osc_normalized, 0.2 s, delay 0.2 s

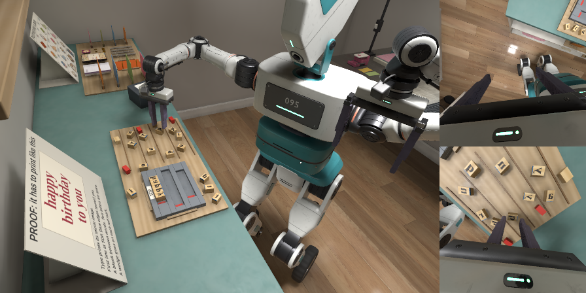R 289 -495 59, 0 0 -100, 27 -96 0, 38. L 280 265 335, 0 0 -100, 0 -100 0, 128. Base. Camera 928 330 779, -61 -48 -63, -64 76 5

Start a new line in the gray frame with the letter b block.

[0.000, 0.000, 0.000, 0.000, 0.000, 0.000, 0.41, 0.000, 0.000, 0.000, 0.000, 0.000, 0.000, -1.00, 0.000, 0.000, 0.000]
